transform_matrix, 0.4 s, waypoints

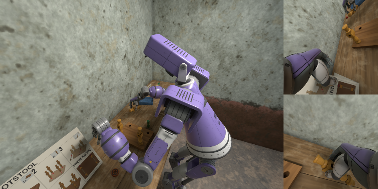R 515 -155 870, 2 22 -98, 99 -17 -2, 27, tips 14 23 124, 24 64 126, 6 66 125, -10 42 57. L 494 312 954, 21 23 -95, -74 68 0, 41, tips 15 -19 124, 23 -75 125, 7 -75 125, -10 -40 66. Base. Camera -20 666 1583, 41 -76 -50, -89 -45 -4
right matrix: 0.166 0.986 0.017 0.515 0.962 -0.166 0.217 -0.155 0.217 -0.020 -0.976 0.870; gripper: 0.027; thumb: 0.014 0.023 0.124; index: 0.024 0.064 0.126; middle: 0.006 0.066 0.125; ring: -0.010 0.042 0.057
left matrix: -0.643 -0.736 0.213 0.494 -0.699 0.677 0.228 0.312 -0.312 -0.002 -0.950 0.954; gripper: 0.041; thumb: 0.015 -0.019 0.124; index: 0.023 -0.075 0.125; middle: 0.007 -0.075 0.125; ring: -0.010 -0.040 0.066
base: 0.000 0.000 0.000

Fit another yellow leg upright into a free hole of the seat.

right matrix: 0.114 0.992 0.049 0.501 0.750 -0.118 0.651 -0.104 0.652 -0.038 -0.758 0.895; gripper: 0.012; thumb: 0.018 0.046 0.118; index: 0.022 0.051 0.122; middle: 0.006 0.056 0.121; ring: -0.010 0.043 0.056
left matrix: -0.643 -0.736 0.212 0.494 -0.699 0.677 0.229 0.313 -0.312 -0.002 -0.950 0.954; index: 0.023 -0.074 0.125; middle: 0.007 -0.074 0.125
base: -0.001 0.000 0.000
